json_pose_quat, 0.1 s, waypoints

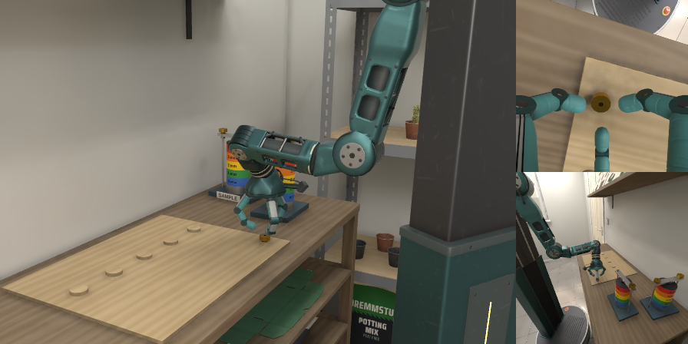R 381 114 37, 0 0 -100, -29 96 0, 44, tips 0 -30 136, 27 15 136, -26 15 136. Base. Camera -692 769 509, 83 -49 -25, -50 -86 2
{"arm": {"position": [0.381, 0.114, 0.037], "rotation": [0.001, 0.149, -0.989, 0.000], "gripper": 0.044, "thumb": [0.000, -0.030, 0.136], "index": [0.027, 0.015, 0.136], "middle": [-0.026, 0.015, 0.136]}, "base": [0.000, 0.000, 0.000]}

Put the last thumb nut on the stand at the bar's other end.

{"arm": {"position": [0.381, 0.113, 0.019], "thumb": [0.000, -0.029, 0.136], "index": [0.027, 0.015, 0.137], "middle": [-0.025, 0.015, 0.136]}}
